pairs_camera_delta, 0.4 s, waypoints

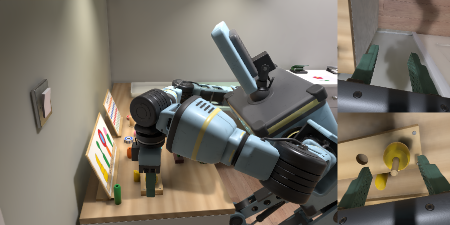R -61 198 967, -3 89 46, 11 46 -88, 68. L -43 180 665, -2 92 38, -1 38 -92, 44. Base. Camera 647, 2 -92 -39

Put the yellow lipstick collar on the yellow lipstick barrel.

R: position x=+15 y=-71 z=+31 rotation rx=-0.7 ry=+2.3 rz=+0.6 grip=-12 | L: position x=+0 y=+0 z=+0 | base forward=+0 left=+0 turn_left=+0.0
